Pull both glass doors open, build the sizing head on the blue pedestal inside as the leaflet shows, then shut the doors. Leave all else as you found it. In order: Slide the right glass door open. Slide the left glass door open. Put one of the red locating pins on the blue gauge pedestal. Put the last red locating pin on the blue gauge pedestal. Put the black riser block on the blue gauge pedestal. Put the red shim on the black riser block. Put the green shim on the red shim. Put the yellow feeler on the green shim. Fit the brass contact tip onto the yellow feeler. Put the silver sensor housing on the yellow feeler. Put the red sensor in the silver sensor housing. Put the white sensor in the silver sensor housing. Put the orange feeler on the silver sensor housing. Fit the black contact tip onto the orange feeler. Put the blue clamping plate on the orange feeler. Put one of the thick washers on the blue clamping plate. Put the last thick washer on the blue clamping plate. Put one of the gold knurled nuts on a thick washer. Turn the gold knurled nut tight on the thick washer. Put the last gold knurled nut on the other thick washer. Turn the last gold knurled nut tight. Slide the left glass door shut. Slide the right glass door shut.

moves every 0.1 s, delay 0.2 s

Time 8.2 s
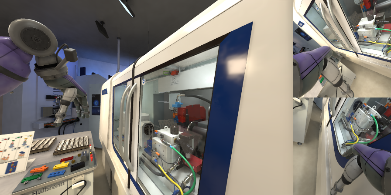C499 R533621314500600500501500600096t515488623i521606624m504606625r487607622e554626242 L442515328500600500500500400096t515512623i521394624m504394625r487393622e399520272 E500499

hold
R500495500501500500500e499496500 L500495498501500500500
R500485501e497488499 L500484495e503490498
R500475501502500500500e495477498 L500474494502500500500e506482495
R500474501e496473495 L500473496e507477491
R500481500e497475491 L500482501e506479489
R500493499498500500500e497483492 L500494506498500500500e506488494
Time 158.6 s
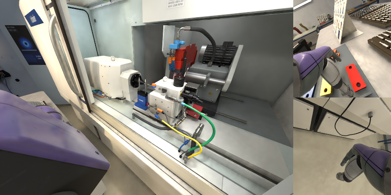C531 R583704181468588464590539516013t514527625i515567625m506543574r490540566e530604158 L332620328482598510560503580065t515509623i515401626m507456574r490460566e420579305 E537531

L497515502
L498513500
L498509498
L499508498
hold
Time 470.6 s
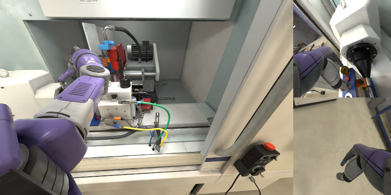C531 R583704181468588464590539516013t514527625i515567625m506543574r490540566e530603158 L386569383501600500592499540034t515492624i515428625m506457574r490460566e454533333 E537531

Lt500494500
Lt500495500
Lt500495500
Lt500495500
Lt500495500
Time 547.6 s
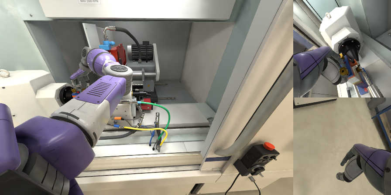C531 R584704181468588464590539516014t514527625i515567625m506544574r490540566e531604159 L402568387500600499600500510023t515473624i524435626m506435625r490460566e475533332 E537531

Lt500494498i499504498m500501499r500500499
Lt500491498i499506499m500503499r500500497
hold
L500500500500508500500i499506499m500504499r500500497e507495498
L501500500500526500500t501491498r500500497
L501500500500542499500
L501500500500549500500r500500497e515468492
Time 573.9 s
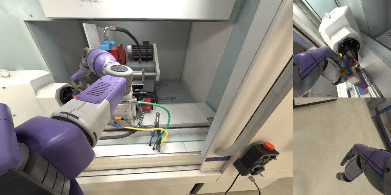C531 R584704181468588464590539516014t514527625i515567625m506544574r490540566e531604159 L402569387500600499600500508019t515472624i524437625m506437626r490460563e475532332 E537531

L501500500501538500500t501485496r500500497
L501499500500539500500t501484495i499508498m499510496r500500497
L500500500500539501500t500482494i498509497m499511495r500499497e500466493
L500500500500539500500t500481494i498510497
L500499500500540500500r500499498
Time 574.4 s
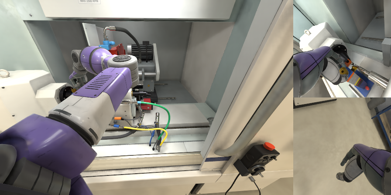C531 R583704181468588464590539516014t514527625i515567625m506544574r490540566e531604159 L401569387500600500586500449018t516472624i524438625m506438626r490459559e482521329 E537531

L500500500500539500500r500499498
L500499500500540500500
L500499500500540500500e464477496
L500500500500540500500
L500499500500541500500
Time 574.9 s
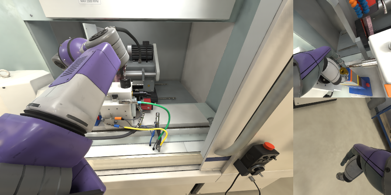C531 R584704181468588464590539516014t514527625i515567625m506544574r490540566e531604159 L402569387500600499533499406018t516472624i523438625m506438625r490458556e469506327 E537531

L500499500500540500500t499483495i499508498m500509497r499499500
L500499500500540500500t498485496i499507498m500508497e458501496
L500499500500540500500t498482495m500509497
L499500500500539500500t498480494i499509497m500510496
L499500500500539500500
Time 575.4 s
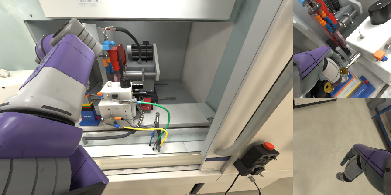C531 R584704182468588465591539516014t514527625i515567625m506544574r490540566e531604159 L402569387500600500463500407019t516472624i523438625m506439626r489457556e448505326 E537531

L499500500500537500500
L499500499500524500500
L499499499500510500500
hold
Lt495481494
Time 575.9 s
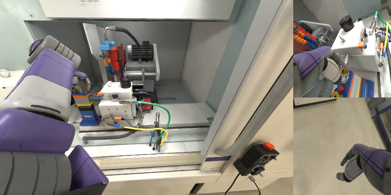C531 R584704181468588464590539516014t514527625i515567625m506544574r490540566e531604159 L402569387500600501424500435018t518471624i524438626m506439626r489457556e434514325 E537531

L500500500t496486496i499507498m500507497
Lt499495499i500503499m500502499
Lt500501500i500499500m500499500
Lt500501500i500499500m500499500
Lt500502500i500498500m500498500
Lt500502500i500498500m500498500
Lt499505500i499494500m500493500r500501502
Lt498505500i499493500m500492499r500501505
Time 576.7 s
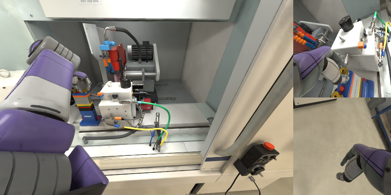C531 R584704182468588464590539516014t514527625i515567625m506544574r490540566e531604159 L402569387499600500424500435023t518474625i525435626m505436626r489457556e433514325 E537531

Lt498503500m501494499r501503506
Lt498501500i500498500r501502506
L500500500500497500500r501501505
L500500500500482500500e519483502
L501499501500465500500r500500502
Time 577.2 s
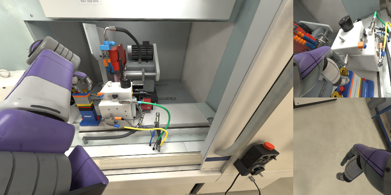C531 R584704182468588464590539516014t514527625i515567625m506544574r490540566e531604159 L402569387499600500424500435035t516478625i524428626m506429625r490460563e434514325 E537531

L501499500500454500500
L501499499500451500500e551481503
L500500499500449500500
L500500500500450501500
L500500500499450501500e551508503
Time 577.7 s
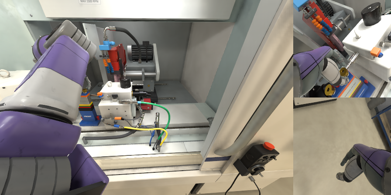C531 R583704181468588464590539516014t514527625i515567625m506544574r490540566e531604159 L402569387500600500482500402035t516478625i524429626m506428625r490460566e456503326 E537531

L500500501499449500500
L500500501500449500500
L500501501500451501500
L500501501499452501500
L500501501499452501500
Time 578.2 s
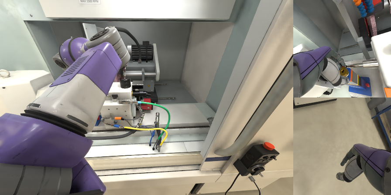C531 R584704181468588464590539516014t514527625i515567625m506544574r490540566e531604159 L402569387501600500566499425035t516478625i524429626m506428625r490460566e479514329 E537531

L500501501500451501500
L500500501500449501500
L499500499500461500500e479515506
L499500499500480500500
hold
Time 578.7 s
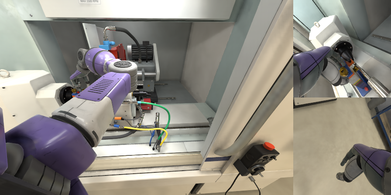C531 R584704181468588464590539516014t514527625i515567625m506544574r490540566e531604159 L402569387500600499600500500035t516478625i524429626m506428625r490460566e477531332 E537531

hold
hold
hold
Lt499496500i500505500m500503500
Lt499494500i500506500m500505500
Li500506500m500505500
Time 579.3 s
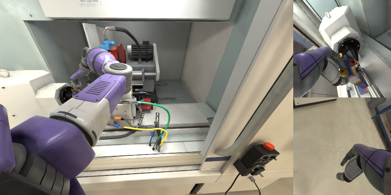C531 R584704181468588464590539516014t514527625i515567625m506544574r490540566e531604159 L402569387500600500600500510034t516478625i524429626m506428625r490460566e476531332 E537531

Lt500495500i500507500m500505500
Lt500495500i500506500m500505500
Lt500499500i500502500m500505500
Lt501495498i499504498m500502499
Lt501487496i499508497m500504497r500499498
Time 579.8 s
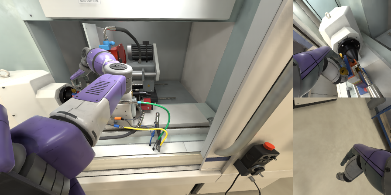C531 R584704181468588464590539516014t514527625i515567625m506544574r490540566e531604159 L401569387500600500600500510022t515473625i524436626m506436626r490460566e476531332 E537531

Lt502481494i498510496m499507496r500500497
L500500500t501485496i499508498m499506498
L500500500500504500500r500500497
L500500500500517500500r500500497
L500500500500531500500
L500500500500538500500i498509497r500500497e517476493
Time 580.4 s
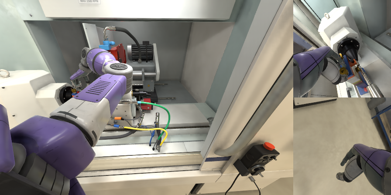C531 R584704181468588464590539516014t514527625i515567625m506544574r490540566e531604159 L402569387500600500600500500019t516471624i524437626m505436625r490459561e477530332 E537531

L500500500500540500500
L500500500500540500500t497486496m501505498r500499497
L500500500500539501500
L500500500500540501500t495486495
L500500500500541500500t494484495i499509497r500499499e472463493
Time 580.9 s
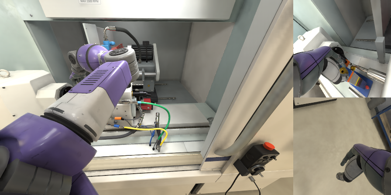C531 R584704181468588464590539516014t514527625i515567625m506544574r490540566e531604159 L402569387500600500578500437018t519471624i524438625m506437625r490459557e480516329 E537531

L500500500500541500500t494482494i499510497m500506497
L500500500500538500500t493481494i499511497r499499499
L500500500500489500500r499499499
hold
hold
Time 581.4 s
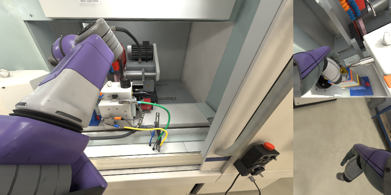C531 R584704182468588465591539516014t514527625i515567625m506544574r490540566e531604159 L402569387501600499541499409018t519470624i525438626m505437624r490457556e471505327 E537531

L498500500i498509497m501509497
hold
L498500500500502501500t499475491i497512496m500511496
L499500500500506501500t499474490i497513495m499512495
L498500500500509500500t499473489
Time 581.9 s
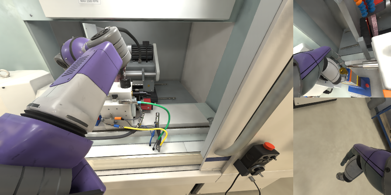C531 R583704181468588464590539516014t514527625i515567625m506544574r490540566e530604159 L402569387500600500553500415018t515470624i524439626m506436625r489457555e474507327 E537531

L498500500500511500500t499473490
L498500500499512500500e488492498
L498500500499512500500
L498500500500512500500t496473489
L499500500500511501500
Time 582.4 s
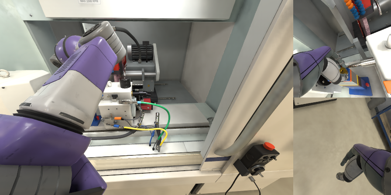C531 R583704181468588464590539516014t514527625i515567625m506544574r490540566e530604159 L402569387501600499537499407017t518470624i524439625m505437624r489457555e469504326 E537531

L499500500500510501500
L499500500500508500500t493474490
L498500500500506500500
L498500500500505500500
L498500500500504501500t492474490
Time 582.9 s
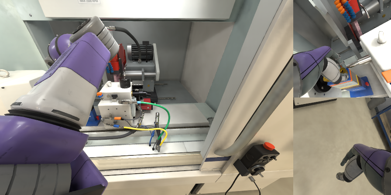C531 R583704181468588464590539516014t514527625i515567625m506544574r490540566e530604159 L402569387500600500523500403016t518470624i524440625m505437624r489457555e465503326 E537531

L498500500500504501500
L497500500500505500500t491474490
L497500500499508500500
L497500500499509500500t490474489i498511496
L497500500500508501500
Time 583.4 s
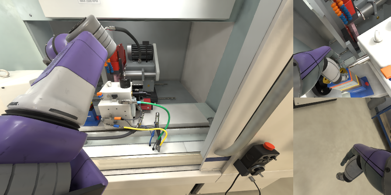C531 R583704181468588464590539516014t514527625i515567625m506544574r490540566e530604159 L402569387501600500514500401016t518469624i524440625m505437624r489457555e462502326 E537531

L497500500500506501500
L497500500500505501500
L497500500500504500500t488474489
L497500500500504500500
L497500500499504501500
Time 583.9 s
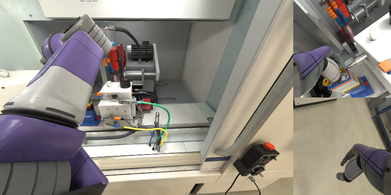C531 R583704181468588464590539516014t514527625i515567625m506544574r490540566e530604159 L402569387500600500504500400016t518469624i523440625m505437624r489457555e460502326 E537531

L497500500499505501500
L497500500500505501500
L497500500500504500500e492497498
L497500500500504500500
L496500501500504500500
